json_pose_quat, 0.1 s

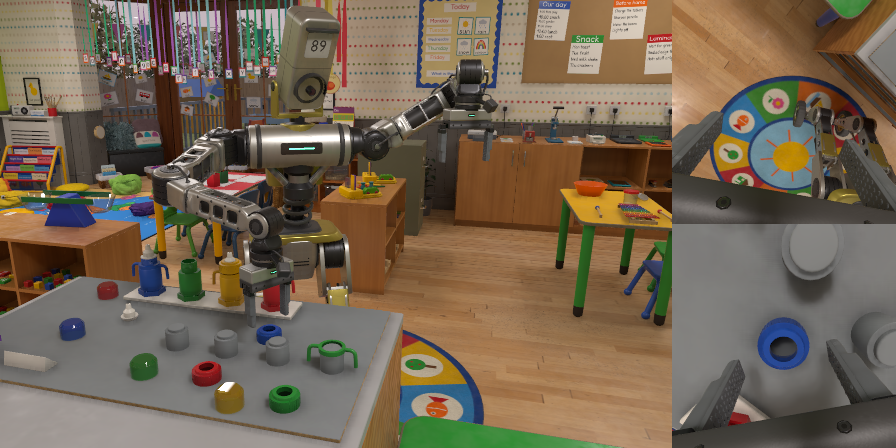R 523 -141 67, 0 0 -100, 53 -85 0, 78. L 337 386 370, 0 0 -100, 0 -100 0, 110. Base. Camera 1593 -222 571, -94 20 -27, 21 98 0
{"right": {"position": [0.523, -0.141, 0.067], "rotation": [0.002, 0.962, 0.274, 0.000], "gripper": 0.078}, "left": {"position": [0.337, 0.386, 0.370], "rotation": [0.000, -1.000, 0.000, 0.000], "gripper": 0.110}, "base": [0.000, 0.000, 0.000]}

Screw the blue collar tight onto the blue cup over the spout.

{"right": {"position": [0.523, -0.141, 0.049], "rotation": [0.002, 0.962, 0.273, 0.001]}}
